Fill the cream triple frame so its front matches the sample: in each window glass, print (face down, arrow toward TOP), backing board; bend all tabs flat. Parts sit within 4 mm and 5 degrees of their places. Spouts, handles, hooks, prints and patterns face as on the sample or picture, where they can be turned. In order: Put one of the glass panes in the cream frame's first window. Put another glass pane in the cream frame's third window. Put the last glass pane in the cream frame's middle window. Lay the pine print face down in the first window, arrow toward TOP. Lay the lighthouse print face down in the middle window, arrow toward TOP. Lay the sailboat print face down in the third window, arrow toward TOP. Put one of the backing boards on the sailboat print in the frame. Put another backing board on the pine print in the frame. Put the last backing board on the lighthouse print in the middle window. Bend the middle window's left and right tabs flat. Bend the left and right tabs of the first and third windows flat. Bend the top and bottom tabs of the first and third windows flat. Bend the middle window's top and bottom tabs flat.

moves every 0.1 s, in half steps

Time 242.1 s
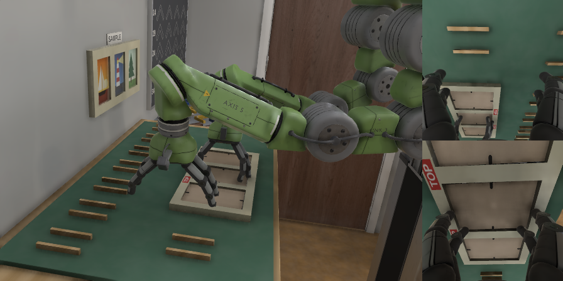C520 R512613484497599486598501482126t518425646i518577645m482558648r482442648e586570510 L484599424502599513401500517126t518587638i518413639m482413638r482587639e557556417

Rt500508503i500495502m500497500r500503500
Rt500509502i500494502
Rt500508502i500493502m500493500r500507500
Rt500508501i500493503m500495500r500505500
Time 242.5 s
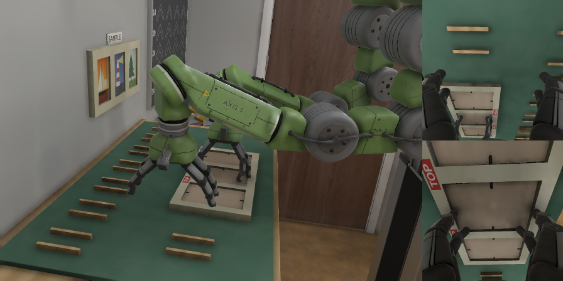C520 R512613484497599486598501482126t518431648i518575645m482553648r482447648e586570510 L483599424502599513401500517126t518587638i518413639m482413638r482587639e557556417

Rt500509501i500491504m500495500r500505500
Rt500508500i500490504m500495499r500505499
Rt500506500i500489504m500495499r500505499
Rt500507500i500489503m500495499r500505499
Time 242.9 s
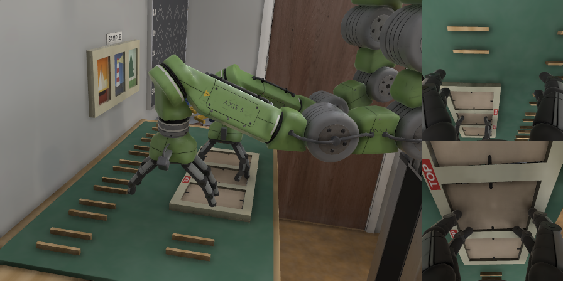C520 R512613484497599486598501482117t518438648i518572647m482547647r482453647e586570510 L484599424502599513401500517126t518587638i518413639m482413638r482587639e557556417

Rt500508500i500488502m500495499r500505499
Rt500508500i500487502m500495500r500506500
Rt500494499i500490500m500518500r500482500
Ri500490499m500520500
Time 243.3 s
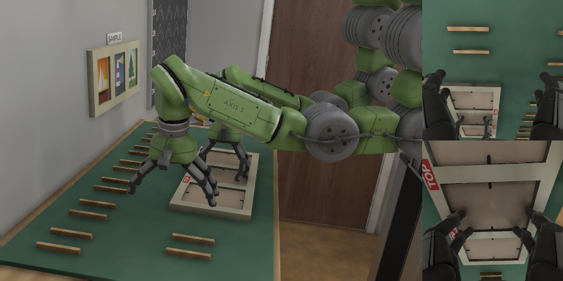C520 R512613484498599486598500482107t518442647i518564647m482552648r482448648e586569510 L484599424502599513401500517126t518587638i518413639m482413638r482587639e557556417

Ri500492499r500483499
hold
Rt500501499i500493500m500499499r500501499
R502496501t500495499i500499501m500503500r500497500
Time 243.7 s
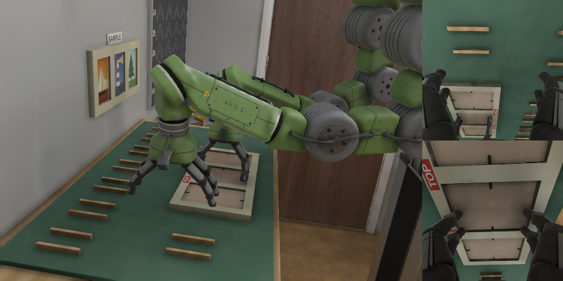C520 R512613484497599486598500482107t518439647i518562645m482562647r482438647e586570510 L484599424502599513401500517126t518587638i518413639m482413638r482587639e557556417

R502492501
R502492501t500496500i500505501m500504500r500496500
Ri500504501
R504504501i500503500
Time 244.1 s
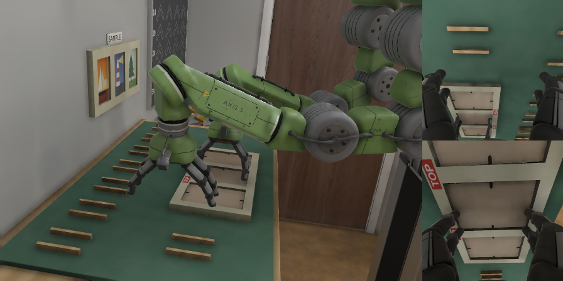C520 R512612484497599486598500482114t518434646i518564647m482565647r482435647e586569510 L483599424502599513401500517126t518587638i518413639m482413638r482587639e557556417

R504510501
R502512501i500501500
R500510500
R502514501
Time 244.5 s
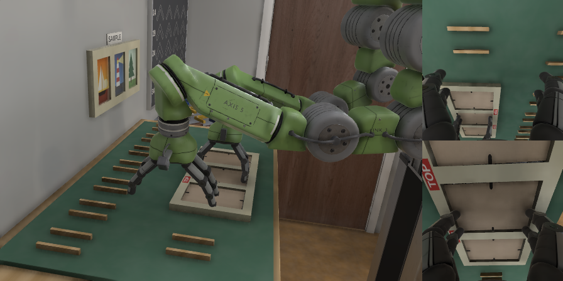C520 R512614484497599486598501482115t518435646i518566646m482565647r482435647e586570510 L484599424502599513401500517126t518587638i518413639m482413638r482587639e557556417

R504518501
R504518501
Ri500498501
R506514500
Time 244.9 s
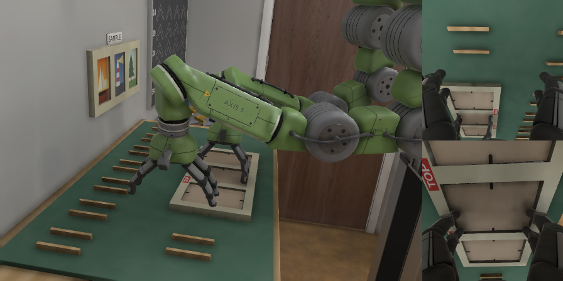C520 R511614484497599487598500482116t518435646i518567646m482565647r482435647e586570510 L484599424502599513401500517126t518587638i518413639m482413638r482587639e557556417

R506506502
R504492501t500500501
R504474501t500499501i500499501m500501500r500499500
R502462499t500494501i500506501m500507500r500493500
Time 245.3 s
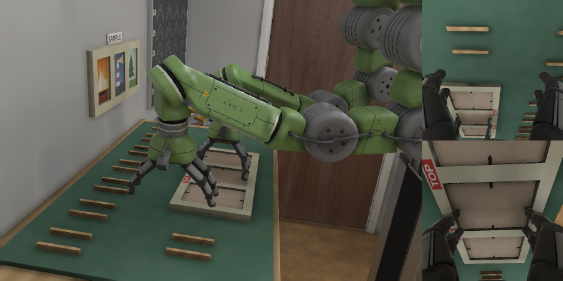C520 R512611484497599486598500482116t518433647i518566647m482566647r482434647e586569510 L483599424502599513401500517126t518587638i518413639m482413638r482587639e557556417

R504466501t500492500i500509500m500509500r500491500
R504480501m500506500
R502492501r500498500
hold
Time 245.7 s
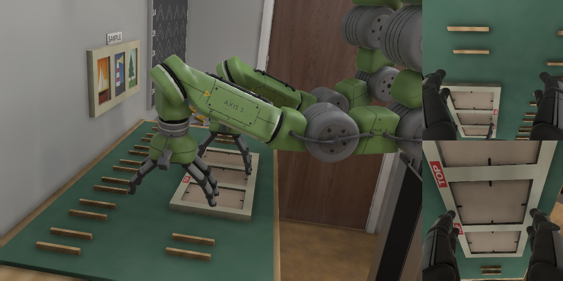C520 R512607484497599486598501482126t518426647i518574647m482574647r482426647e586567510 L484599424502599513401500517126t518587638i518413639m482413638r482587639e557556417

hold
hold
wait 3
R501498502
hold
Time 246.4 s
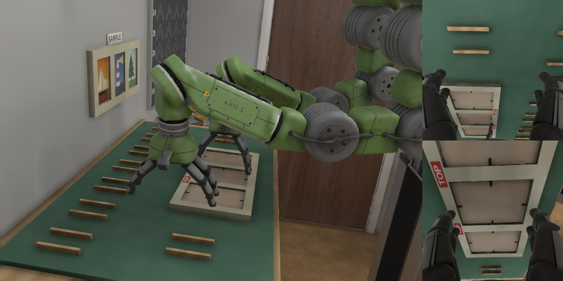C520 R512607484497599486598500482126t518426647i518574647m482574647r482426647e586567510 L484599424502599513401500517126t518587638i518413639m482413638r482587639e557556417

hold
R503500503
R503498505
R501498513
R500496523
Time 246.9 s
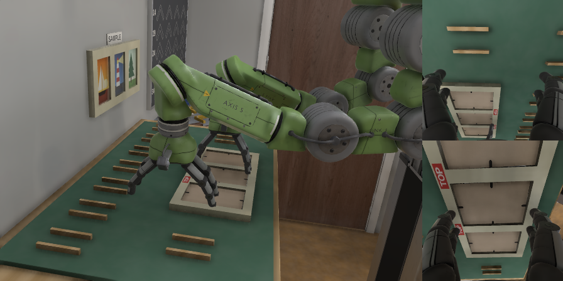C520 R512607485497599486598500482126t518426647i518574647m482574647r482426647e586567510 L484599424502599513401500517126t518587638i518413639m482413638r482587639e557556417

R501496535
R499494543
R498492555
R497492567
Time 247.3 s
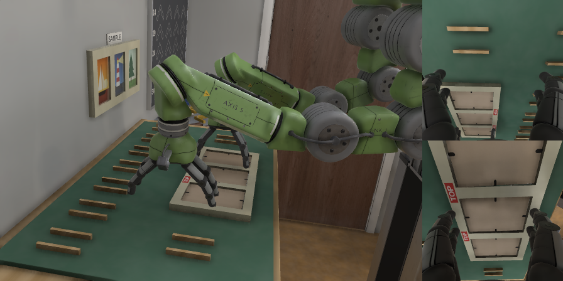C520 R511606494497599486598500482126t518426647i518574647m482574647r482426647e586566513 L483599424502599513401500517126t518587638i518413639m482413638r482587639e557556417

R496492580
R495490590
R495488598
R493486606
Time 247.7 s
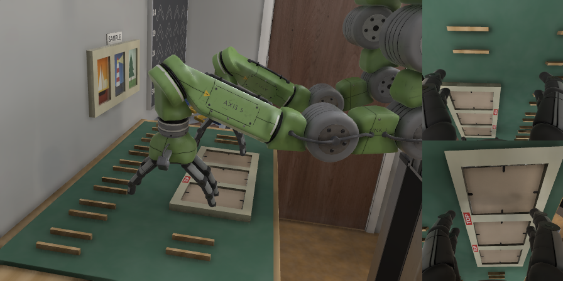C520 R510604513497599486598500482126t518426647i518574647m482574647r482426647e585565517 L484599424502599513401500517126t518587638i518413639m482413638r482587639e557556417

R492486610
R494488608e478476529
R496488602
R496488594
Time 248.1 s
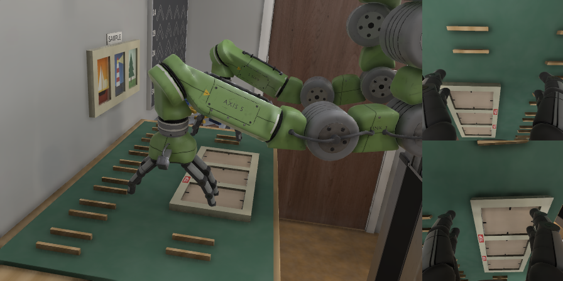C520 R508602536497599485598500483126t518426647i518574647m482574647r482426647e581561523 L483599425502599513401500517126t518587638i518413639m482413638r482587639e557556417

R495492581
R496490571
R497490559
R497492549
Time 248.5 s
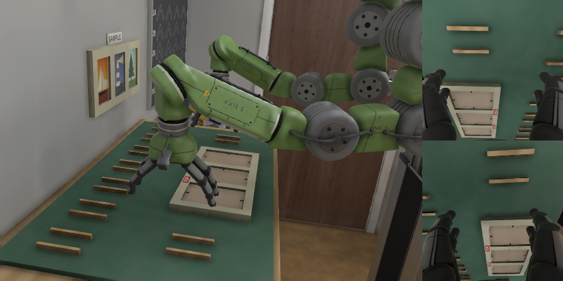C520 R507600551497599486598500482126t518426647i518574647m482574647r482426647e577559529 L483599425502599513401500517126t518587638i518413639m482413638r482587639e557556417

R499494537
R502496525
R502498515
R502498507
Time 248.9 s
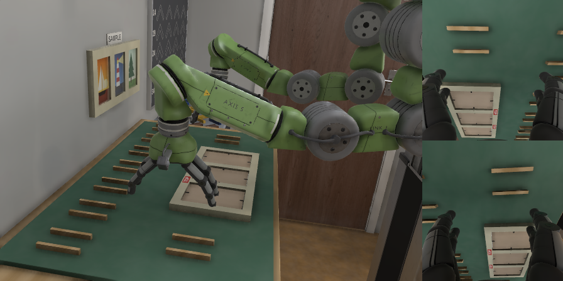C520 R507600558497599486598500483126t518426647i518574647m482574647r482426647e575558532 L484599425502599513401500517126t518587638i518413639m482413638r482587639e557556417

hold
hold
hold
hold
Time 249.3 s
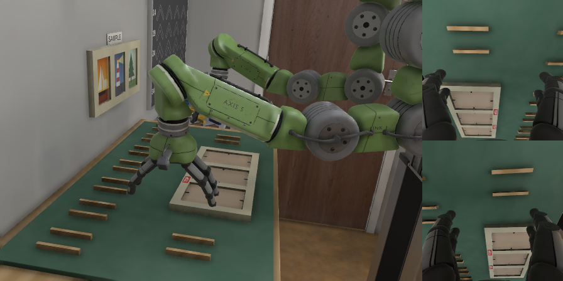C520 R507599558497599486598500482126t518426647i518574647m482574647r482426647e575558532 L484599425502599513401500517126t518587638i518413639m482413638r482587639e557556417

hold
R501498498
hold
hold
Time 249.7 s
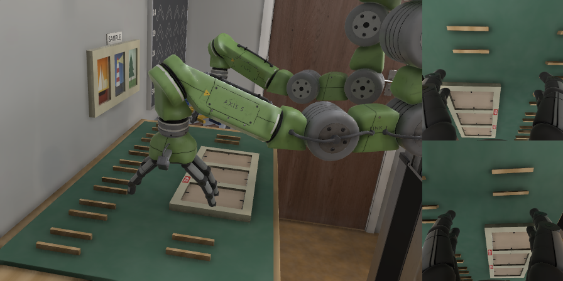C520 R507599558497599486598500482126t518426647i518574647m482574647r482426647e575558532 L484599425502599513401500517126t518587638i518413639m482413638r482587639e557556417

hold
hold
hold
hold
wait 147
done
